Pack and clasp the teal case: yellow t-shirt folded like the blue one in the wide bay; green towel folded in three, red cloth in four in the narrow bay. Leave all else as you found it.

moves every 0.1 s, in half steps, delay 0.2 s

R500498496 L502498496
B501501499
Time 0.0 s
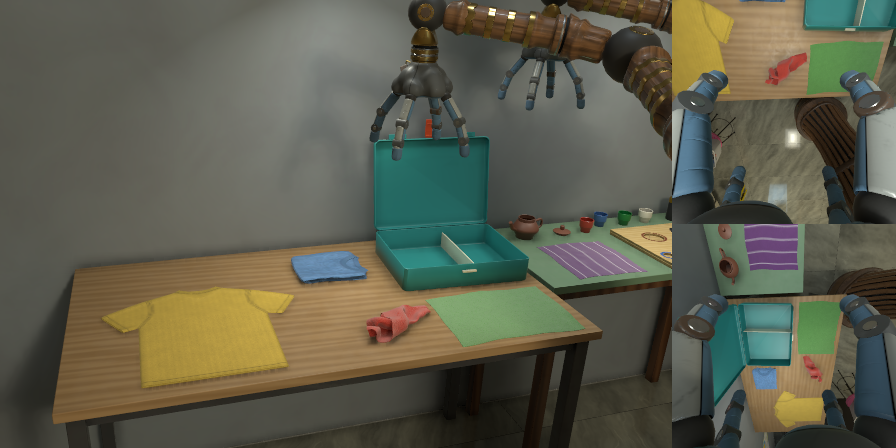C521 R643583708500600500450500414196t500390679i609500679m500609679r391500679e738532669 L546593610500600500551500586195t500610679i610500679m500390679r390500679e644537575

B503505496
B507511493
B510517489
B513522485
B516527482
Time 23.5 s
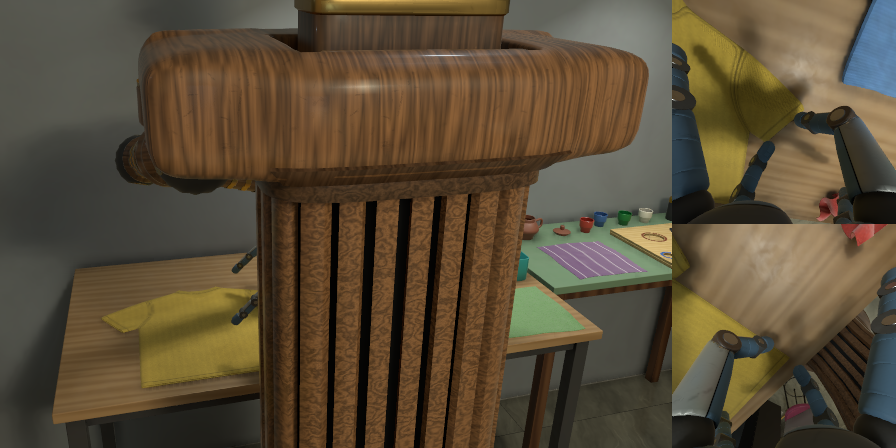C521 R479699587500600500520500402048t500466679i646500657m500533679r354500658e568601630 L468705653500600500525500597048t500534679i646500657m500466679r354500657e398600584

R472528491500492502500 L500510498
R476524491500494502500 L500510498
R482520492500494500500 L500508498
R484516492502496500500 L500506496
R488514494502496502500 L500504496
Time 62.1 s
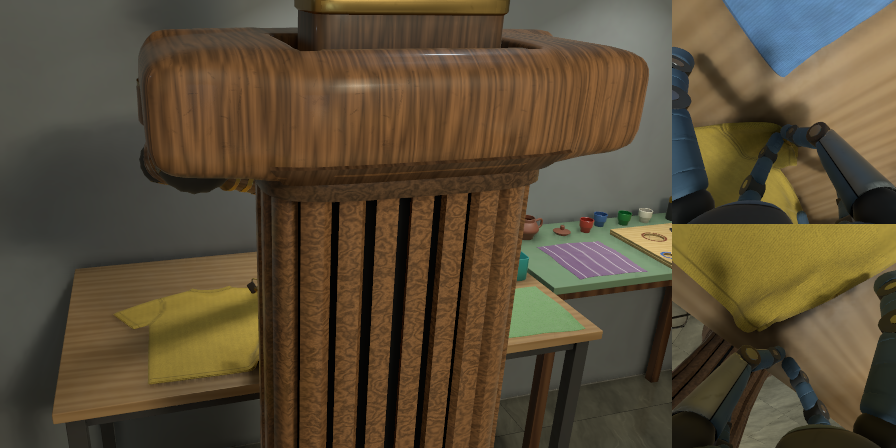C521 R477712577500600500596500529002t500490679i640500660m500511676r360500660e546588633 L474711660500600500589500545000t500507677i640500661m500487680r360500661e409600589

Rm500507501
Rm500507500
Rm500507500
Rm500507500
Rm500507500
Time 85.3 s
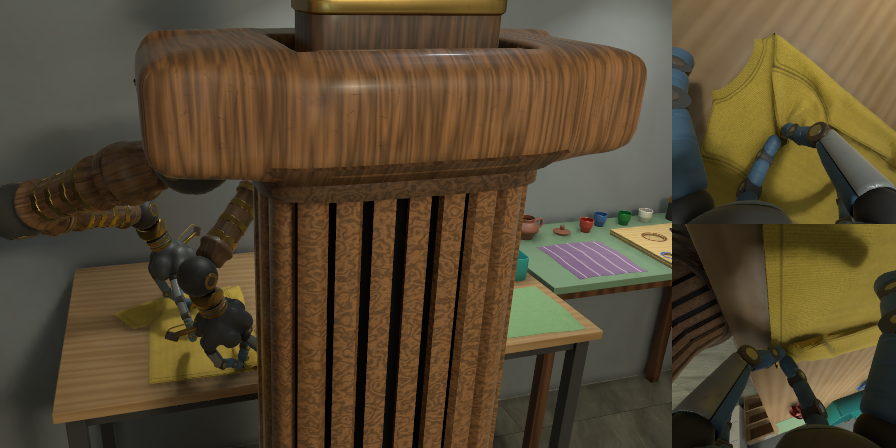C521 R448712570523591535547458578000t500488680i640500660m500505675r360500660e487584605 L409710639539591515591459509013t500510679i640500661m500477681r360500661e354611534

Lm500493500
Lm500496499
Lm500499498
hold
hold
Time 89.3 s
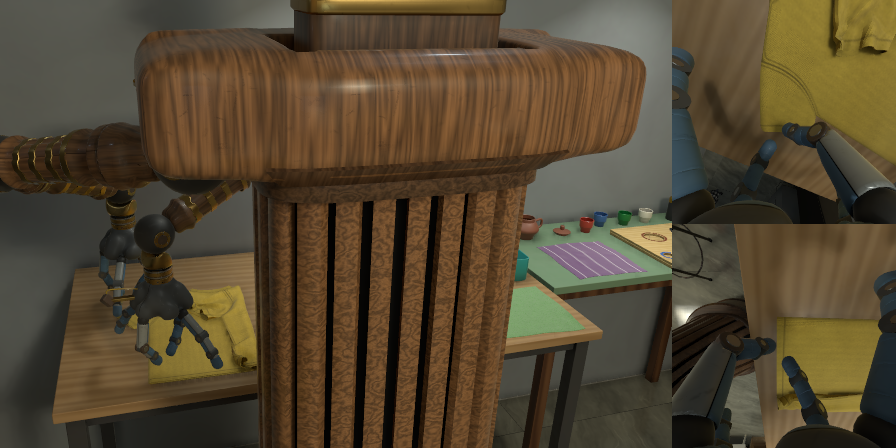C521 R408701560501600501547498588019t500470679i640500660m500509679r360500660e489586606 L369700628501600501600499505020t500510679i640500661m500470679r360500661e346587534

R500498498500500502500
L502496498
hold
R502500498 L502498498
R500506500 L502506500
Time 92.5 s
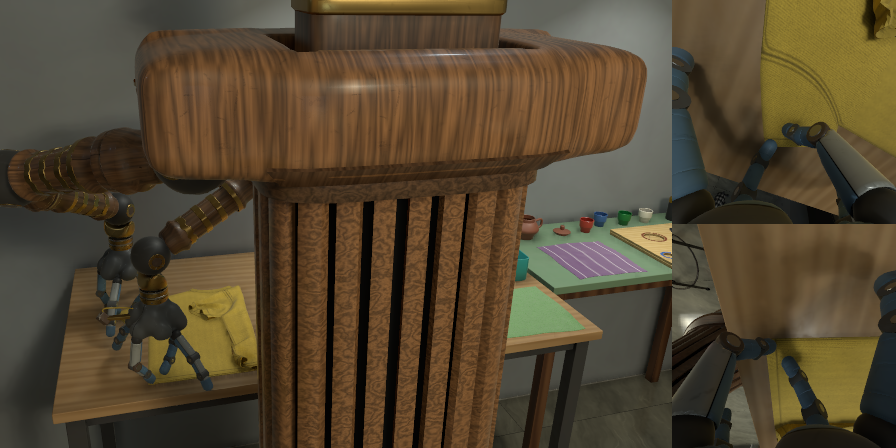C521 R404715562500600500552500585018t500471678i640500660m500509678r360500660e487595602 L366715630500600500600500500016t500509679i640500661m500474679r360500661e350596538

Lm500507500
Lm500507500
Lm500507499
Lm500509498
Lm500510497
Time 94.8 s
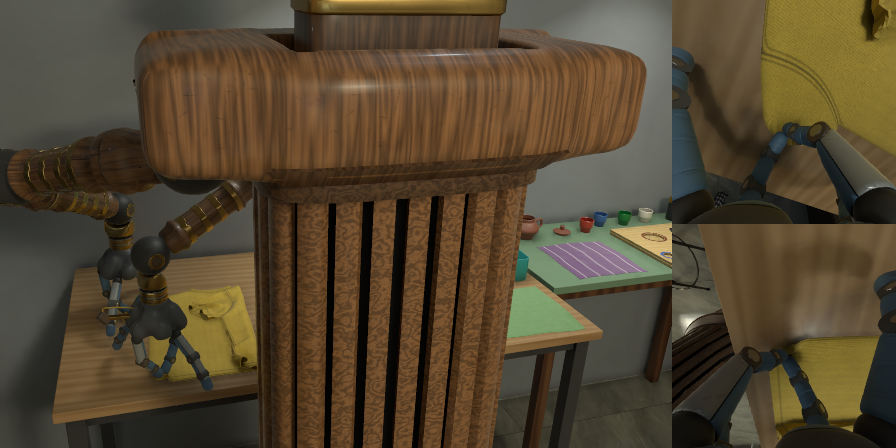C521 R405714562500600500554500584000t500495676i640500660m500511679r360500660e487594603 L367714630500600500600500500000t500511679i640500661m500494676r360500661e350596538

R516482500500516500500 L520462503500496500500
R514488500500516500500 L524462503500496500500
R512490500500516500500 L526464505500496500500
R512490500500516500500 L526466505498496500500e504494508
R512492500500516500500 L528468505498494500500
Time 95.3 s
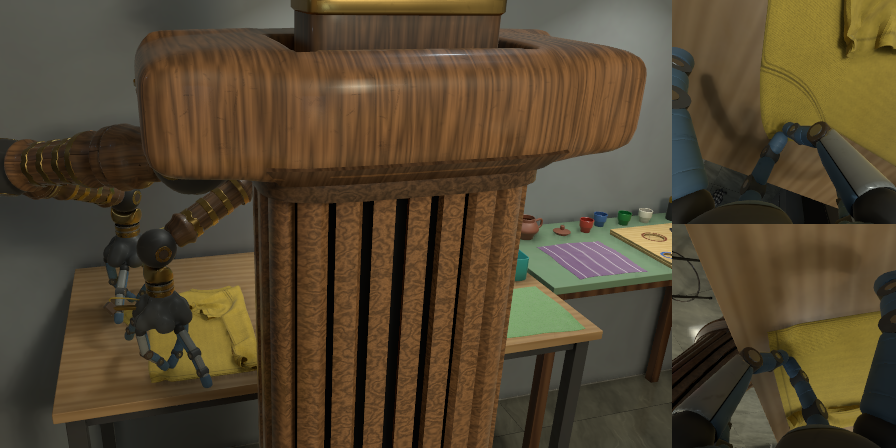C521 R408711563500600500566500575000t500495676i640500660m500512680r360500660e490592606 L372705631500600501600500503000t500511679i640500661m500494676r360500661e349590539

R512494500500518500500 L530470505500494500500
R510494500500518500500 L532474507500494500500
R510494498500516500500 L534476507500494500500
R508496498500514500500 L536478507500494500500
R508498498500514500500 L534480507500496500500
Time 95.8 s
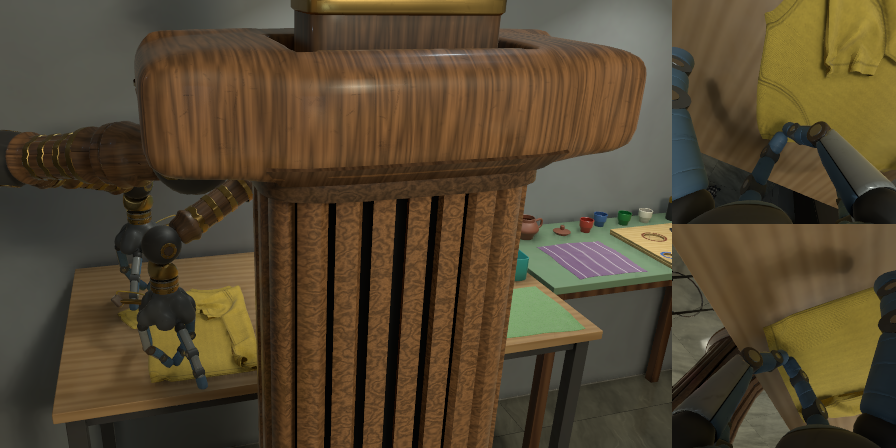C521 R411709563500600500578500562000t500495676i640500660m500512680r360500660e492591608 L381697634500600500600500509000t500511679i640500661m500494676r360500661e350587541

R506498498500512500500 L530486505500498500500
R504498500500508500500 L522490503500498500500
L512494500500498500500
hold
hold
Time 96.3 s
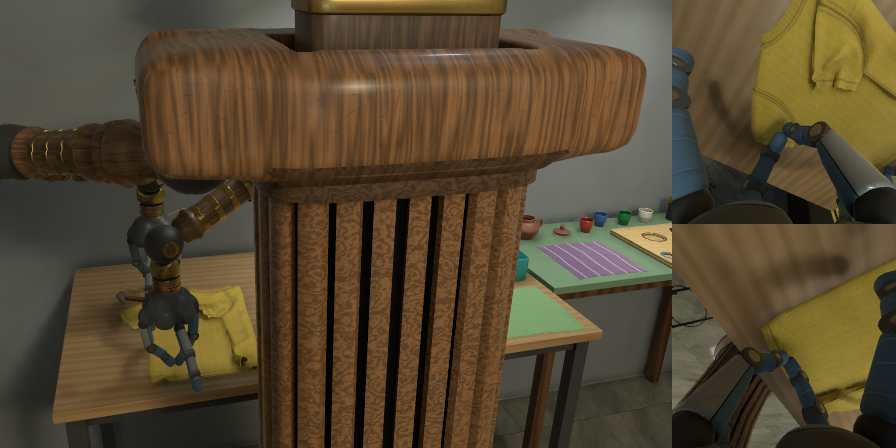C521 R411709563500600500583500556000t500495676i640500660m500512680r360500660e493591608 L386694635500600500599500512000t500511679i640500661m500494676r360500661e351585544

Lm500493501
hold
Lm500493501
Lm500493501
Lm500493501
Lm500493500
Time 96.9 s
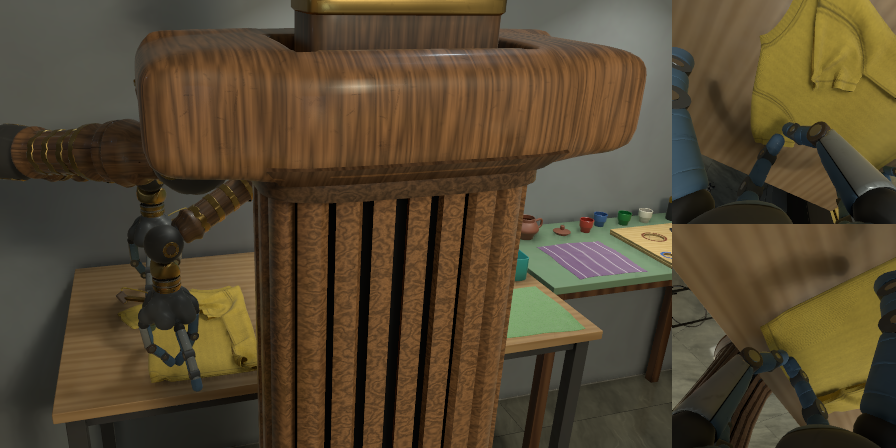C521 R411709563500600500583500556000t500495676i640500660m500512680r360500660e493591608 L386694635500600500599500512004t500510679i640500661m500486676r360500661e351585544

Lm500493500
Lm500493500
Lm500493500
Lm500492500
Lm500491501
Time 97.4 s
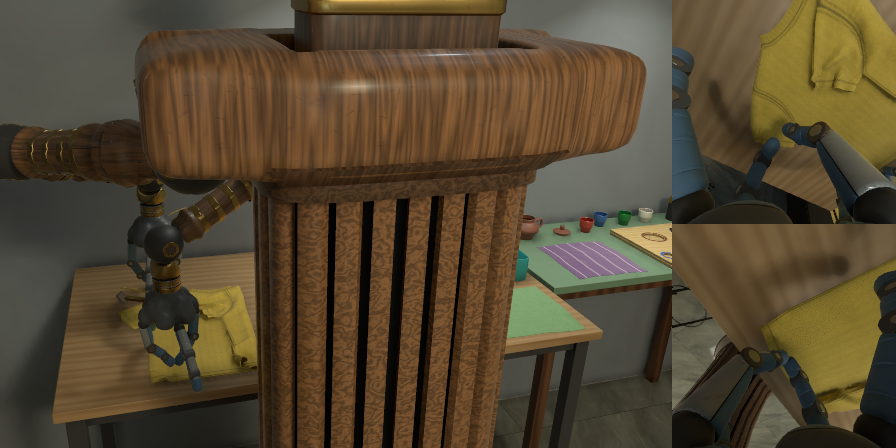C521 R411709563500600500583500556000t500495676i640500660m500512680r360500660e493591608 L386694635500600500599500512014t500510679i640500661m500476676r360500661e351585544

Lm500490502
Rt500490501 Lm500489502
Lm500490502
Rt500490500
Rt500489500
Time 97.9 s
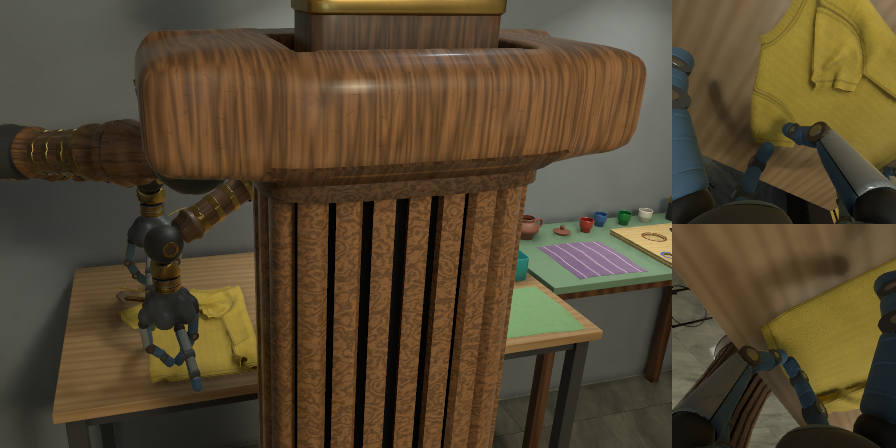C521 R411709563500600500583500556004t500487677i640500660m500510679r360500660e493591608 L386694635500600500599500512030t500510679i640500661m500460679r360500661e351585544

Rt500489500
Rt500489500
Rt500486501
Rt500484502
Rt500486502
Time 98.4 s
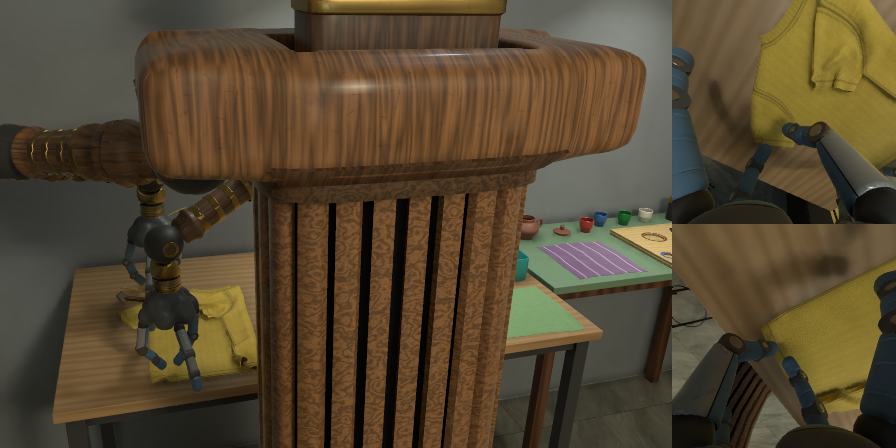C521 R411709563500600500583500556019t500472677i640500660m500510679r360500660e493591608 L386694635500600500599500512032t500510679i640500661m500459679r360500661e351585544

hold
hold
hold
R502498498500498500500 L498502498
R500498498500492500500 L492508496500502500500
R496498500500486500500 L486514494500504500500
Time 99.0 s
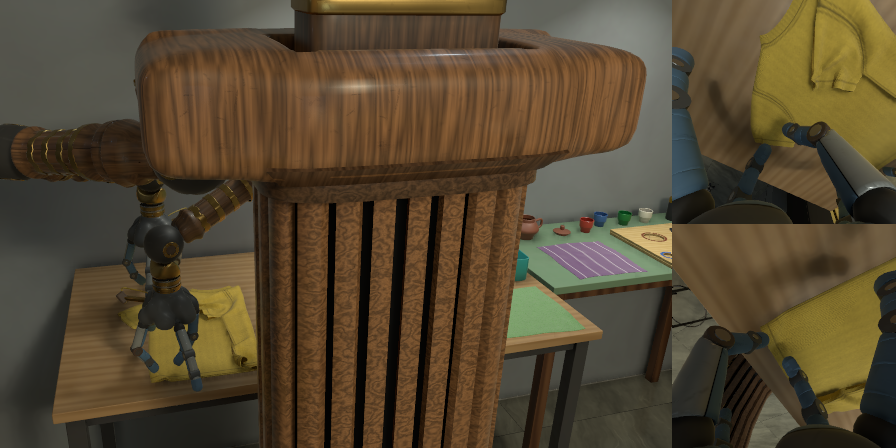C521 R411709563500600500583500556033t500458679i640500660m500510679r360500660e493591608 L386694635500600500599500512032t500510679i640500661m500459679r360500661e351585544

R494500500500484500500 L480518491500504500500
R494500500500482502500 L478520491500506500500
R494500500500480502500 L478522491500506502500
R494498502502482500500 L478522491500504502500
R494498500500482500500 L478520491502504500500
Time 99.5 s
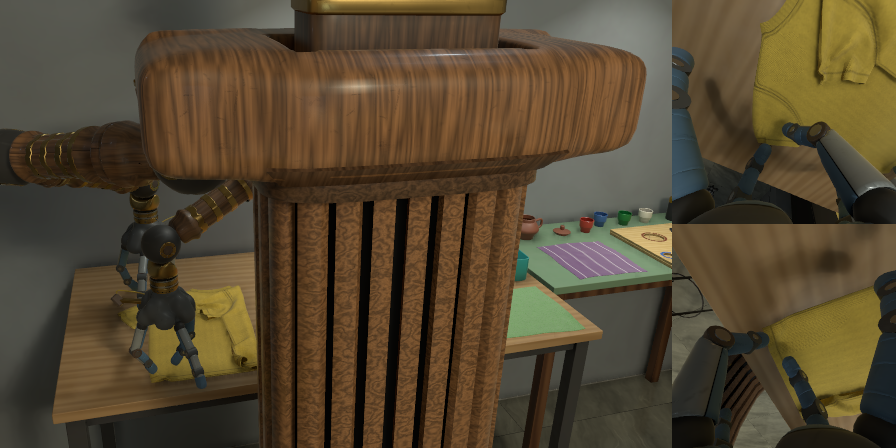C521 R410709563500600500574500568033t500458679i640500660m500510679r360500660e492591607 L381699633501600500600499507032t500510679i640500661m500459679r360500661e350588542

R494500500500480500500 L478520491502506500500
R494500502500480500500 L478520489500506500500
R494500502500482500500 L480520489500506500500
R494498500500484502500 L480518491
R496498498500486502500 L484514494500504502500
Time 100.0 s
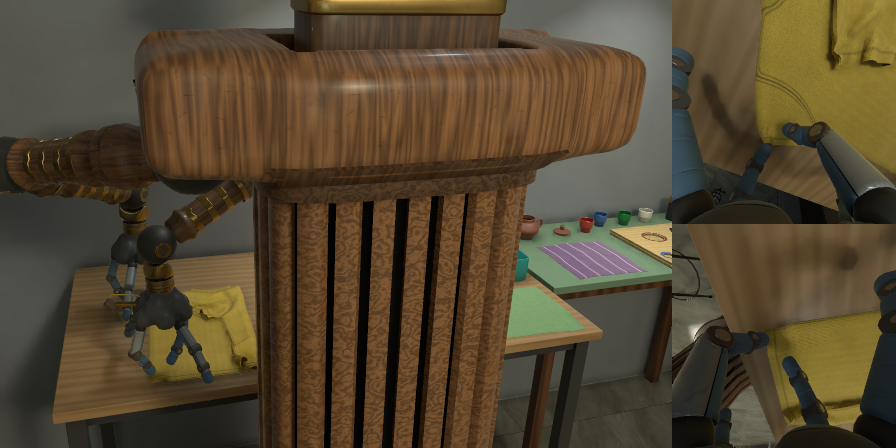C521 R407709564500600500560500580033t500458679i640500660m500510679r360500660e490591606 L374706631501600500600499502032t500510679i640500661m500459679r360500661e350591539

R498498500500490500500 L490510496
L496504498
hold
hold
L504498498
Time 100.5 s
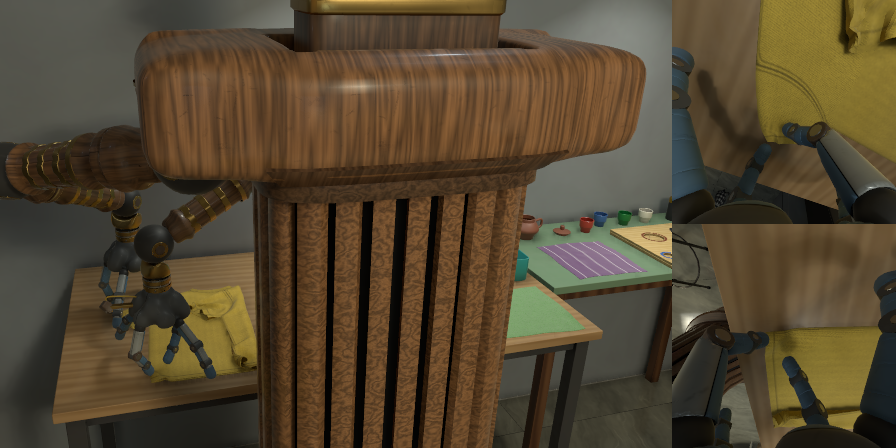C521 R406709564500600500552500585033t500458679i640500660m500510679r360500660e489591605 L370710630500600500600500500032t500510679i640500661m500459679r360500661e350593539

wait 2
R502504500 L504502498
R504510500 L504506496
R506512502 L504510496
R504512504 L504514496
R504514504 L506514496
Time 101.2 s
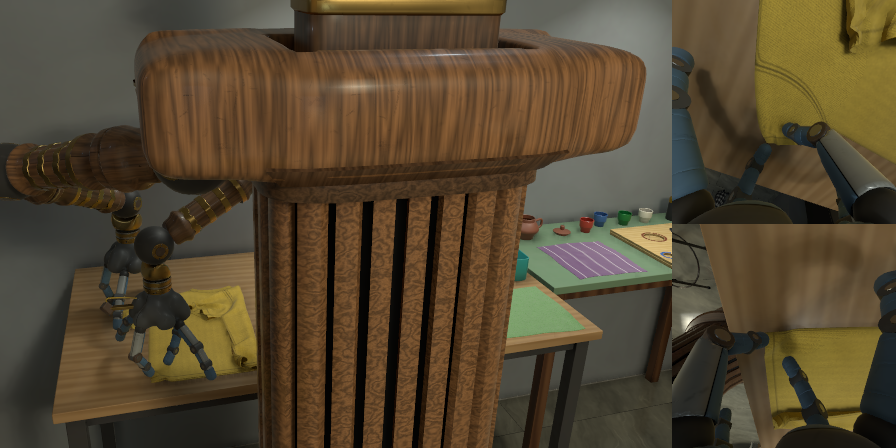C521 R406711564500600500552500585033t500458679i640500660m500510679r360500660e489592605 L371711630500600500600500500032t500510679i640500661m500459679r360500661e350594539

R506514502 L504514498
R506512502 L502512498
R504510502 L504508496
L504504496
hold
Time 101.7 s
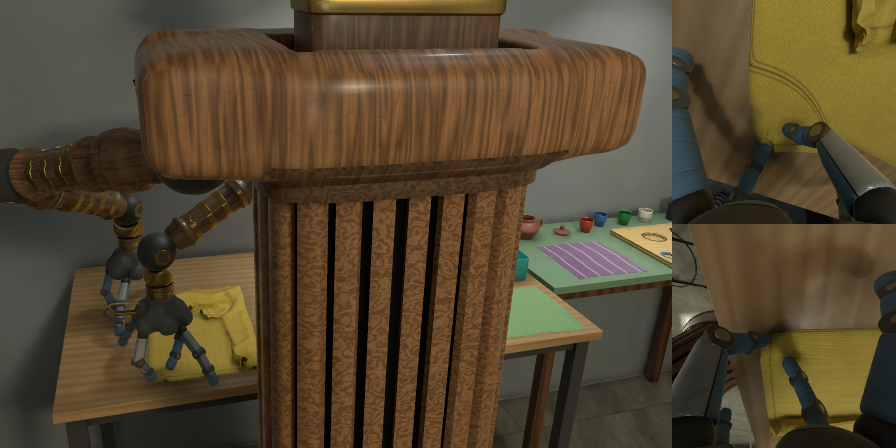C521 R407715566500600500552500585032t500458679i640500660m500509678r360500660e490594605 L371715630500600500600500500032t500510679i640500661m500458679r360500661e351596539

L502502498
hold
hold
R502504498502498500500 Lm500507501
hold
Lm500507501
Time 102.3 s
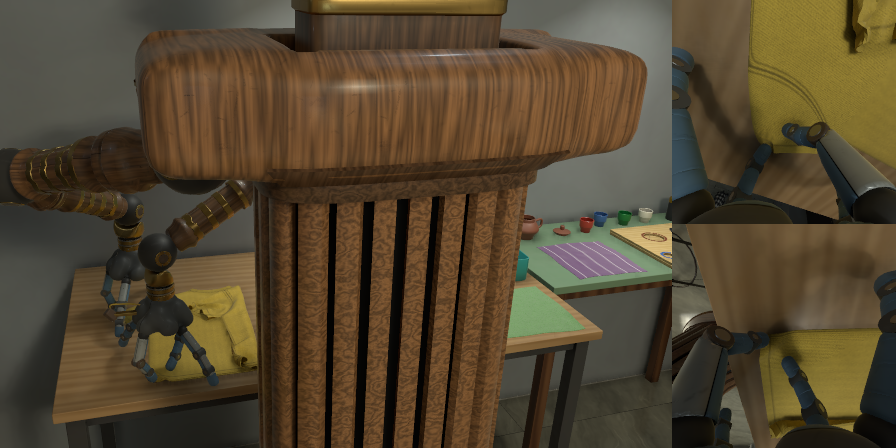C521 R407715566500600500552500586031t500458679i640500660m499509678r360500660e490594605 L371715630499600500600501500029t500509679i640500661m500461679r360500661e351596539

Lm500507501
Lm500507501
Lm500508500
Lm500509499
hold
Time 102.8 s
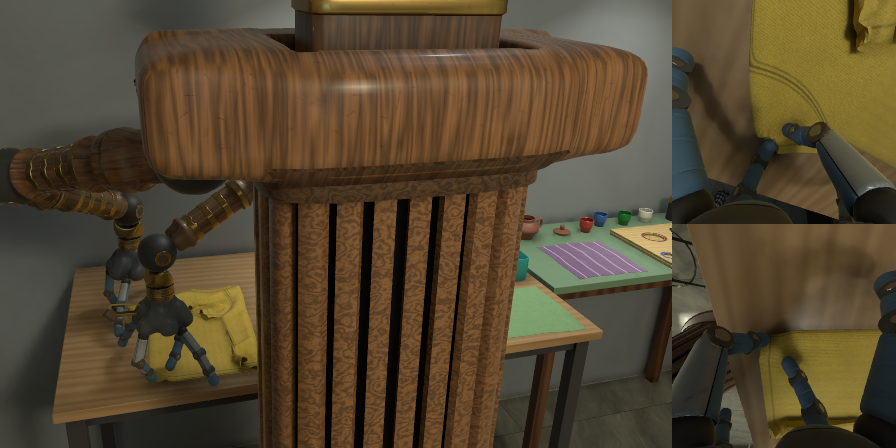C521 R407715566500600500551500586031t500458679i640500660m499509678r360500660e490594605 L371715630499600500600501500019t500510679i640500661m500471680r360500661e351596539

hold
hold
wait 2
Rt500509503
hold
R504504500t500511501
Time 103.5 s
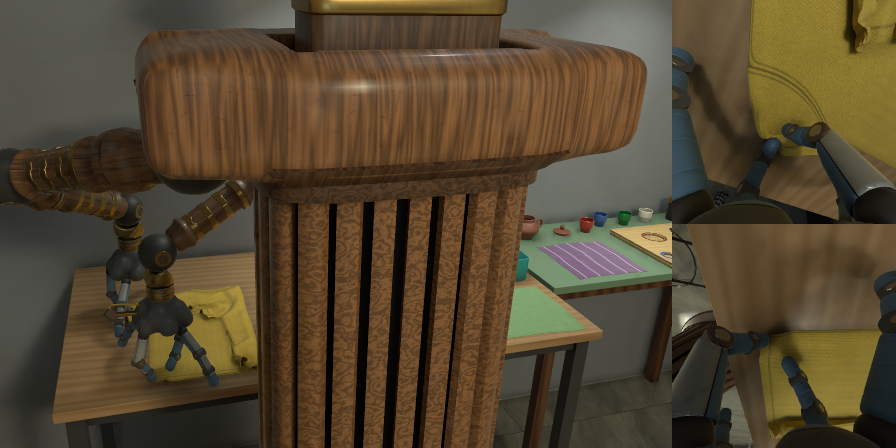C521 R407715566500600500551500586030t500459679i640500660m499509678r360500660e490594605 L371715630500600500600500500011t500509679i640500661m500478679r360500661e351596539

Rt500514498
hold
hold
hold
hold
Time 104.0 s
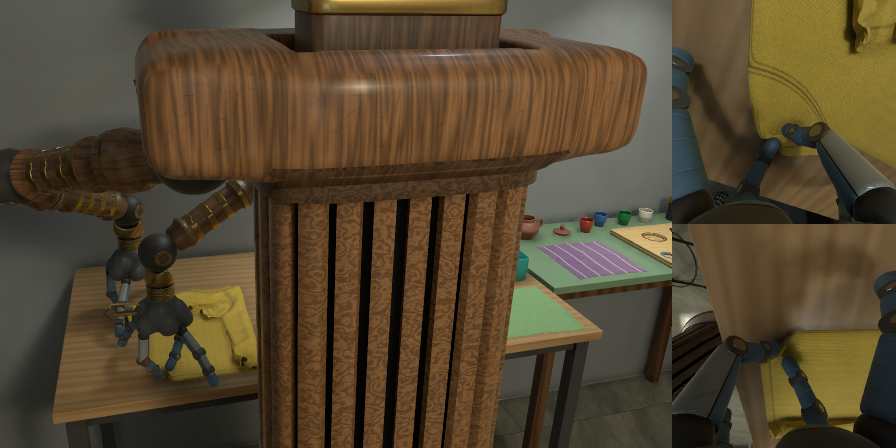C521 R407715566500600500552500586011t500478679i640500660m500509678r360500660e490594605 L371715630500600500600500500011t500509679i640500661m500478679r360500661e351596539

hold
Lm500507499
hold
Lm500507499
Lm500507499
Lm500508498
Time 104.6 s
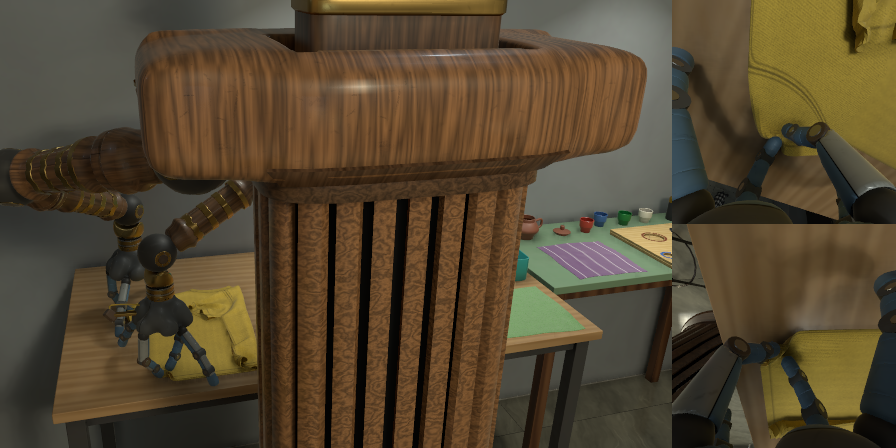C521 R407715566500600500551500586010t500479678i640500660m500508678r360500660e490594605 L371715630500600500600500500004t500509678i640500661m500485678r360500661e351596539

Lm500509497
Lm500509496
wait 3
Rt500511500
hold
Rt500513498
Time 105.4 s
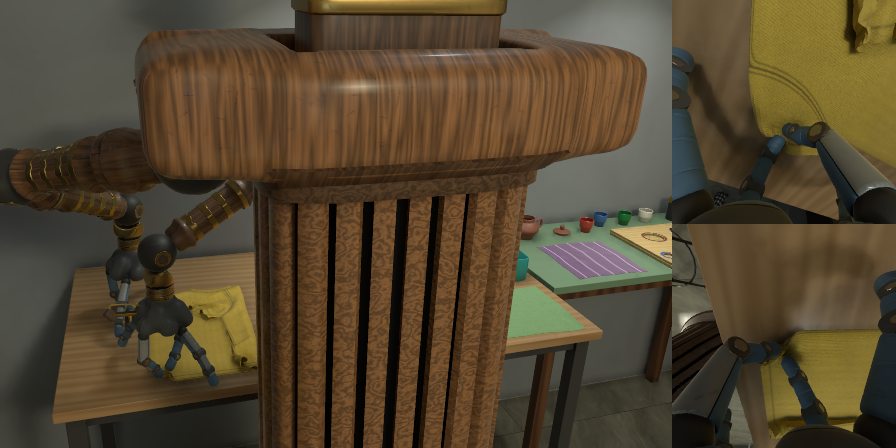C521 R407715566500600500551500586010t500479678i640500660m500508678r360500660e490594605 L371715630500600500600500500001t500510679i640500661m500489678r360500661e351596539

Rt500510496
hold
hold
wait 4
R506500500500504500500 L504496498
R506496500500506500500 L504488498
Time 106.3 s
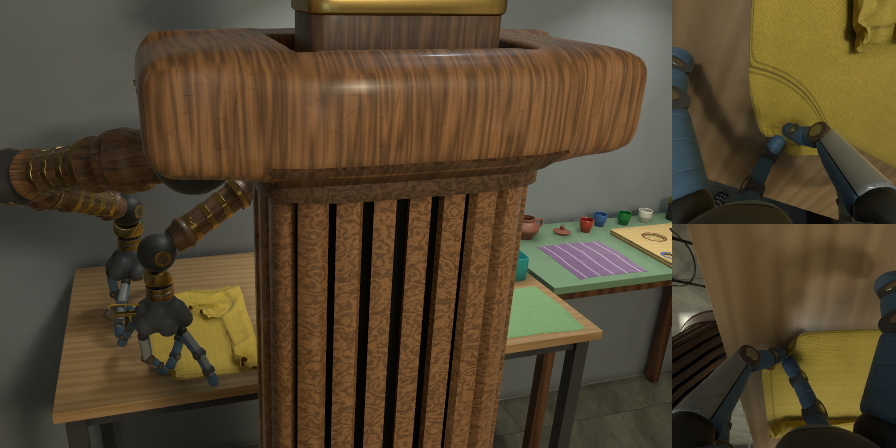C521 R407715566500600500551500586000t500490678i640500660m499510679r360500660e489594605 L371715630500600500600500500001t500510679i640500661m500489678r360500661e351596539

R506490498500508500500 L506482500
R506486496500508500500 L506476500500498500500
R504484496500510500500 L504474498
R504484498500510500500 L504476498
R504486498500508500500 L506480500
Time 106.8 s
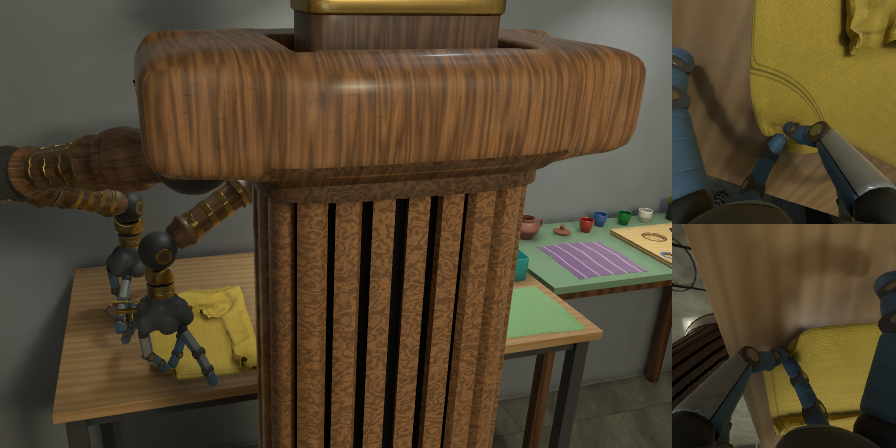C521 R408713566500600500557500582000t500494677i640500660m500513680r360500660e490593606 L372711630500600500600500501000t500512680i640500661m501492676r360500661e350593539

R504490498500506500500 L506482500500498500500
R504494498 L504488500
hold
hold
hold
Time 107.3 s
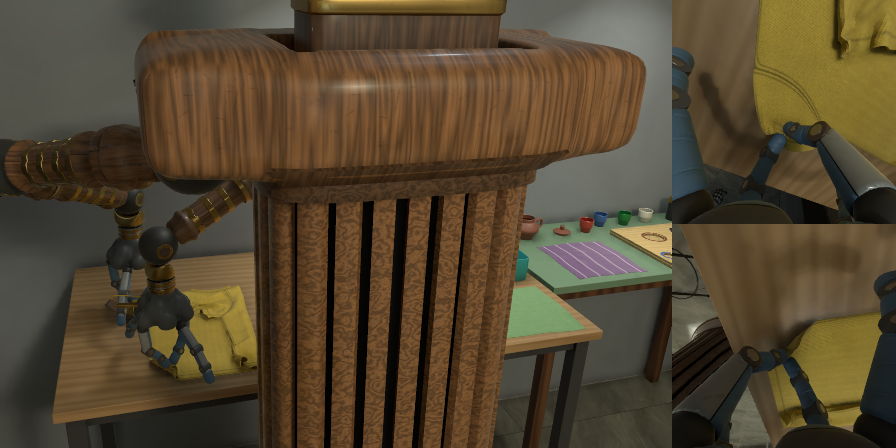C521 R408711565500600500562500579000t500494677i640500660m500513680r360500660e491592607 L373707630500600500600500502000t500512680i640500661m501492676r360500661e349591538

hold
R504496498500504500500 L506492500
R506496498500508500500 L508488502500498500500
R506496498500512500500 L512482502
R508496498500514500500 L516478502500496500500
R510494498500518502500 L520476505500494500500e504500506
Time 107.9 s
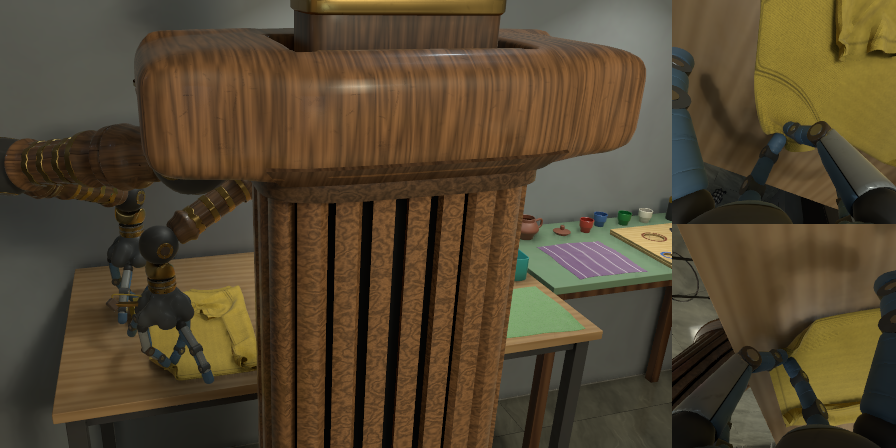C521 R409710565500600500566500575000t500494677i640500660m500513680r360500660e491592607 L374705631500600500600500503000t500512680i640500661m501492676r360500661e349590539

R512492498500520502500 L522476505500494500500
R512492496500524500500 L528474505500494500500
R512494496500526500500 L534472507500494500500
R514494496500526502500 L536476509500494500500
R516494498500526504500 L538478509500492500500
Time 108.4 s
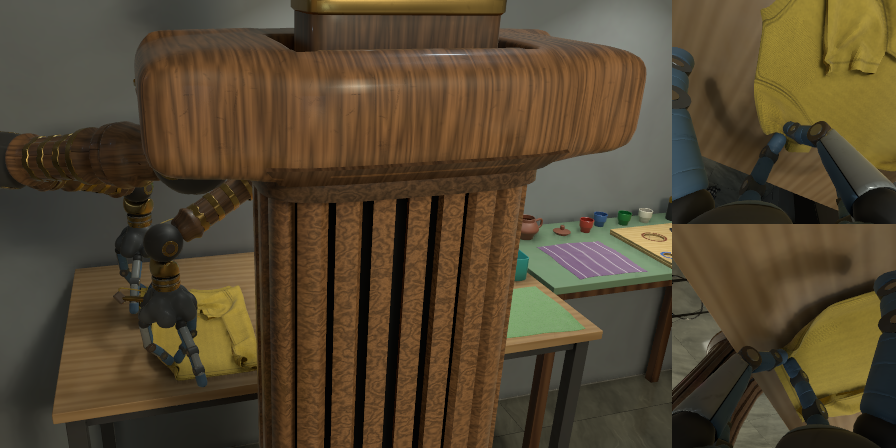C521 R411709565500600500580500560000t500494676i640500660m500513680r360500660e493591609 L380699632500600500600500508000t500512680i640500661m501492676r360500661e350587541

R516496498500526506500 L542478507500492502500
R516496496500524508500 L542480507500492504500
R516496498502524508500 L542482509498492506500
R516496498502526508500 L544484509498492508500
R516496498500526508500 L544484509498492510500
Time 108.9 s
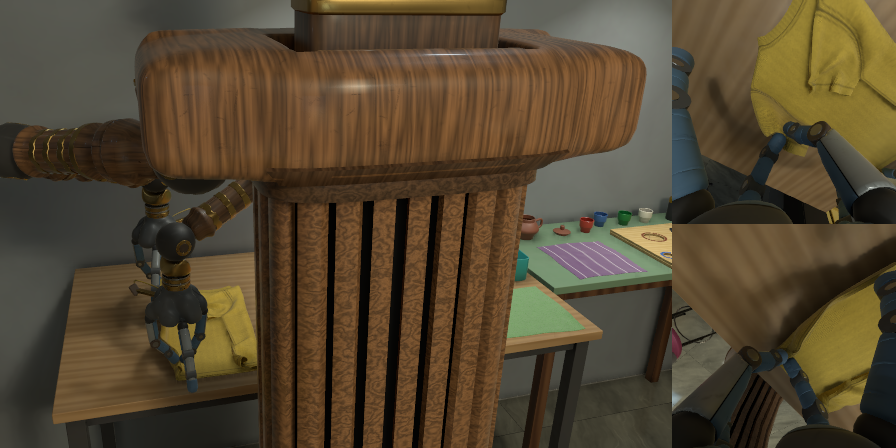C521 R414708565494600501592505538000t500494676i640500660m500513680r360500660e498591613 L391694635498600499599502516000t500512680i640500661m501492676r360500661e353584547

R516496498500526508500 L544486509498492512500
R516498498500524510500 L544488509498492512500
R516498498500524510500 L544492509498490510500
R516498498500524510500 L544498509498490510500
R516500498500524512500 L544502509500492512500
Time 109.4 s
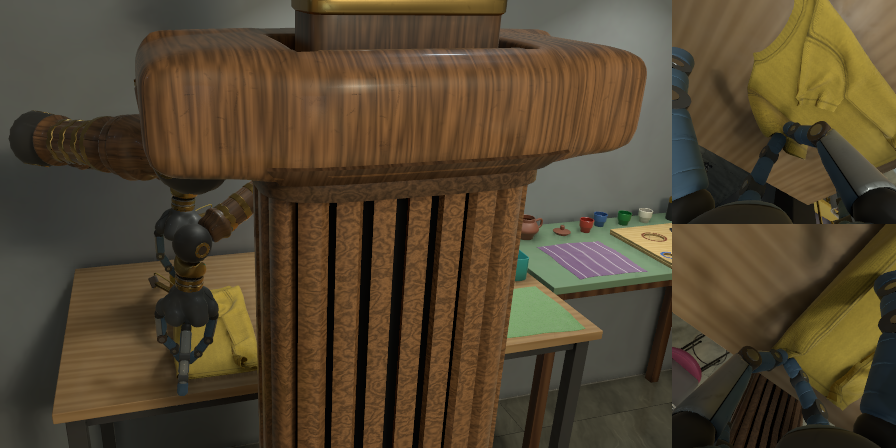C521 R418707565486599503598514514000t500494676i640500660m500513680r360500660e505593617 L402691638488599496596513524000t500512680i640500661m501492676r360500661e360581558

R516502498500524512500 L542508507500492514500
R516500498500524512500 L542512509500492514500e545520541
R516500498500524512500 L542516509500492514500e549520543
R516502498500524512500 L542518507500492514500e551520541
R516504498500524512500 L538518507500492514500e551518539
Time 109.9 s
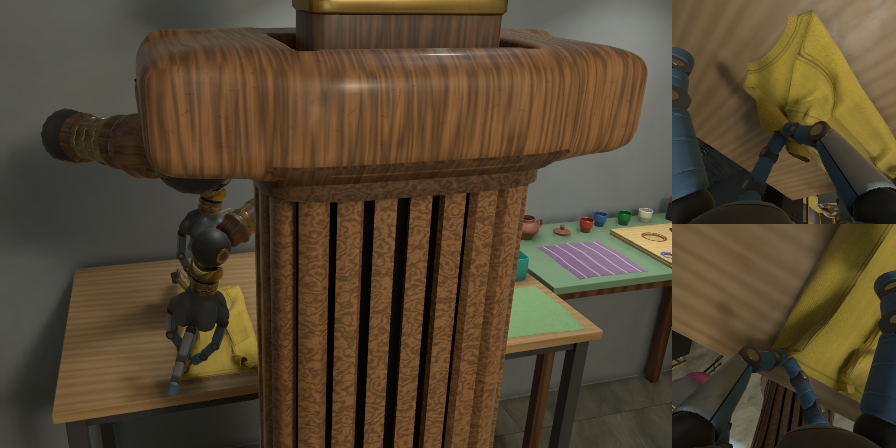C521 R421707565476597507596525491000t500494676i640500660m500513680r360500660e513598620 L413694641476597494592524532000t500512680i640500661m501492676r360500661e371583570

R516502498500524514500 L536520507502492512500
R516504498500524514500 L536524507504494512500
R514504498500524512500 L534524505504494512500
R512508496498522510500 L532524503504494510500
R510508498500520510500 L526522505504496510500
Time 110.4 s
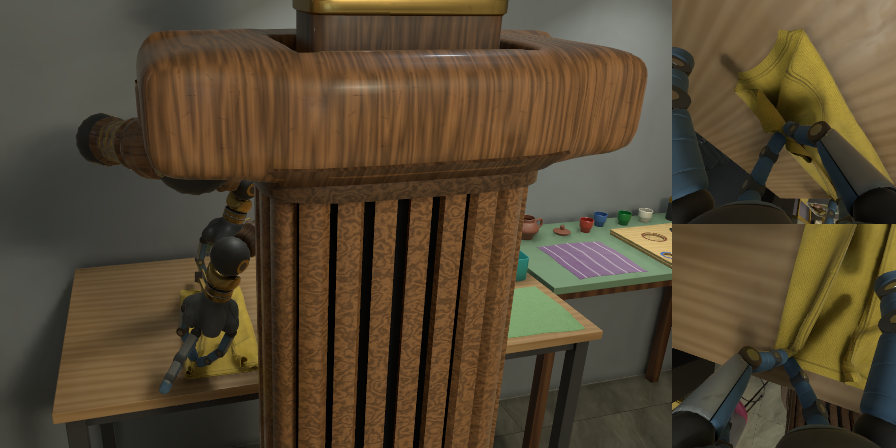C521 R425709565467593513588536468000t500494676i640500660m500513680r360500660e522607620 L422700644465594493585535539000t500512680i640500661m501492676r360500661e384588579

R510506498500516508500 L522520503504496508500
R510504498500512506500 L520518501504496506500
R506504500500510506500e512512498 L516514500502498506500
R504504498500508504500 L510510502502498504500
R504502498502504502500 L506504500
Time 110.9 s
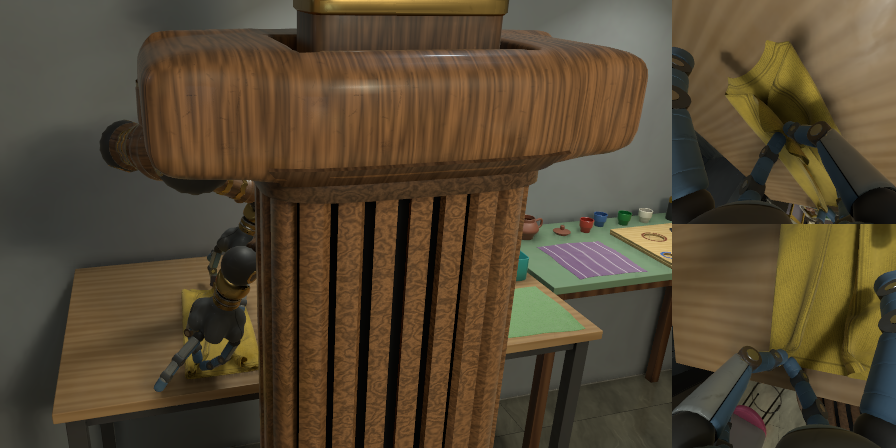C521 R427710566462591517580541455000t500494676i640500660m500513680r360500660e527614619 L427706645459591493581540543000t500512680i640500661m501492676r360500661e392592583

hold
hold
hold
hold
hold
hold
